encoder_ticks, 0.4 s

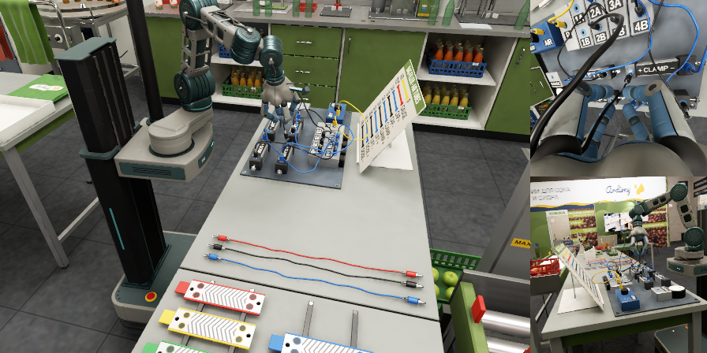R joints -72 108 9 107 -49 64 159, 433 100 1008, 10 35 -93, -85 -45 -25, 29, tips 0 -25 157, 23 0 157, 0 23 157, -22 0 157. Torso joints 568. Base. Camera 572 -1043 1584, -14 80 -59, 99 17 -1
1227,3282,2151,3261,1487,2773,3854,29,0,-25,157,23,0,157,0,23,157,-22,0,157,568,0,0,2048

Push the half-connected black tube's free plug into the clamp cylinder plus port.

1233,3278,2148,3258,1477,2777,3863,23,0,-22,156,18,0,156,0,20,156,-18,0,156,568,0,0,2048
